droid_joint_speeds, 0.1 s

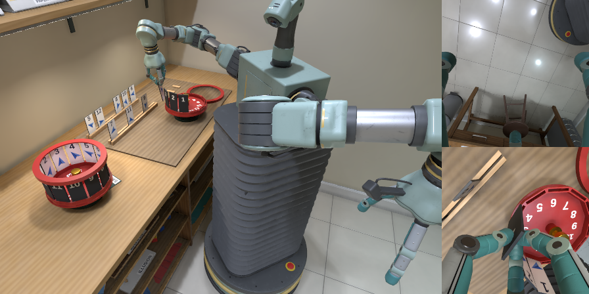R joints 116 89 -101 112 -144 148 -9, 301 -516 190, -14 -6 -99, -88 47 10, 0, tips 0 -11 146, 5 4 145, -5 4 146. L joints 115 22 59 103 -72 -129 2, 164 587 339, 0 0 -100, 0 -100 0, 142, tips 0 82 147, 71 -41 147, -71 -41 147. Torso joints 321. Base. Camera 587 713 759, -36 -71 -61, -90 43 3

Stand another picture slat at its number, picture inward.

[0.03, 0.19, 0.06, 0.40, -0.02, -0.15, 0.22, 0.96, 0.000, 0.000, 0.000, 0.000, 0.000, 0.000, 0.000, 0.000, 0.000, 0.00, 0.00, 0.00, 0.00, 0.00, 0.00, 0.00, 0.00, 0.000, 0.000, 0.000, 0.000, 0.000, 0.000, 0.000, 0.000, 0.000, 0.000, 0.000, 0.000, 0.00]
